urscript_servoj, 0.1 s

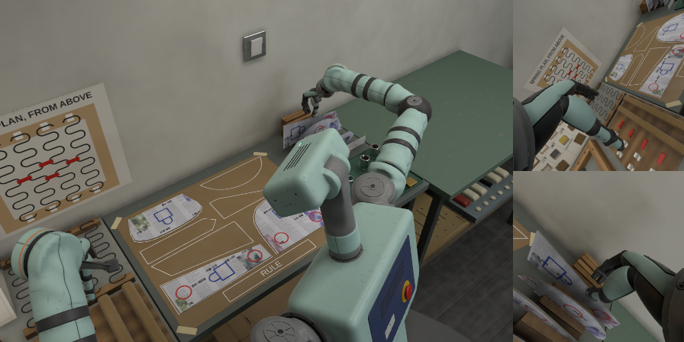R joints 102 116 -93 84 116 -59 28, 499 -632 946, 0 0 -100, 93 -36 0, 17, tips 12 24 105, 18 54 105, 3 55 105. L joints 104 102 -45 100 154 -106 29, 466 328 1142, 0 0 -100, -77 64 0, 81, tips 13 10 103, 18 -89 104, 3 -90 105. Torso joints 130. Base. Camera -69 554 1800, 43 -63 -65, -84 -54 -3
servoj([1.7883, 2.0277, -1.6247, 1.4665, 2.0187, -1.0274, 0.4915]) # right
rq_move(200) # right
set_thumb([0.012, 0.024, 0.105]) # right
set_index([0.018, 0.054, 0.105]) # right
set_middle([0.003, 0.055, 0.105]) # right
servoj([1.8184, 1.7790, -0.7903, 1.7380, 2.6818, -1.8460, 0.5056]) # left
rq_move(0) # left
set_thumb([0.013, 0.010, 0.103]) # left
set_index([0.018, -0.089, 0.104]) # left
set_middle([0.003, -0.090, 0.105]) # left
set_torso([0.130])
set_base([0.000, 0.000, 0.0000])

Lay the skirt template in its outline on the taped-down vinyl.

servoj([1.7708, 2.0230, -1.6394, 1.4733, 2.0083, -0.9879, 0.4873]) # right
rq_move(223) # right
set_thumb([0.012, 0.030, 0.105]) # right
set_index([0.018, 0.049, 0.105]) # right
set_middle([0.003, 0.050, 0.105]) # right
set_base([0.000, 0.000, 0.0001])
